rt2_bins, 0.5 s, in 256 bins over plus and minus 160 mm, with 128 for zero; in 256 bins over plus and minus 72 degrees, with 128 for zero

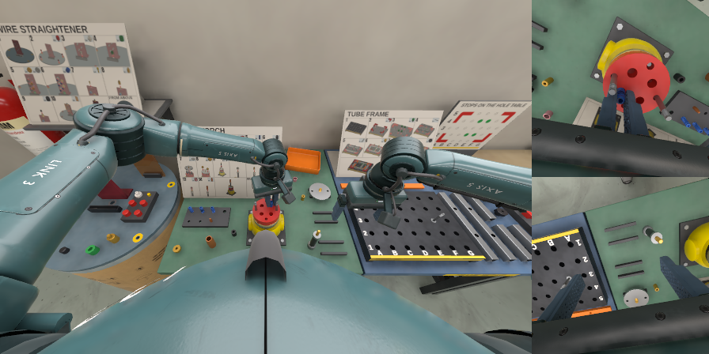R 342 -242 221, 1 0 -100, 1 100 0, 104. L 431 -18 150, 0 0 -100, -26 97 0, 11. Base. Head 0 49. Camera 107 0 645, 66 0 -75, 0 -100 0

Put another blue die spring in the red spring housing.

0 128 128 128 128 128 128 15 128 128 133 128 128 128 195 128 128 128 128 128
